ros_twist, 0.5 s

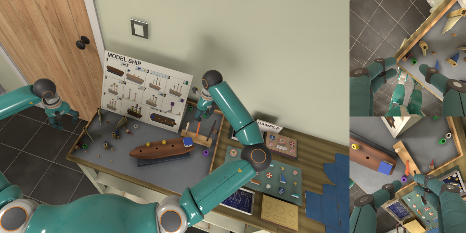R 497 -381 1040, -1 -4 -100, 65 -76 2, 20, tips 0 -20 145, 12 18 146, -12 18 146. L 487 220 984, 1 0 -100, 35 -94 0, 40, tips 0 29 146, 12 -28 147, -12 -27 147. Base. Camera -33 -177 1839, 55 -8 -83, -3 -100 8

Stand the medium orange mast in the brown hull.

right_twist: {linear: {x: 0.012, y: 0.047, z: 0.000}, angular: {x: 0.00, y: 0.00, z: 0.02}}
right_gripper: {position: 0.021}
right_thumb: {thumb_x: 0.000, thumb_y: 0.000, thumb_z: 0.000}
right_index: {index_x: 0.000, index_y: 0.000, index_z: 0.000}
right_middle: {middle_x: 0.000, middle_y: 0.000, middle_z: 0.000}
left_twist: {linear: {x: 0.000, y: 0.000, z: 0.000}, angular: {x: 0.00, y: 0.00, z: 0.00}}
left_gripper: {position: 0.040}
left_thumb: {thumb_x: 0.000, thumb_y: 0.000, thumb_z: 0.000}
left_index: {index_x: 0.000, index_y: 0.000, index_z: 0.000}
left_middle: {middle_x: 0.000, middle_y: 0.000, middle_z: 0.000}
cmd_vel: {linear: {x: -0.010, y: -0.044}, angular: {z: -0.009}}
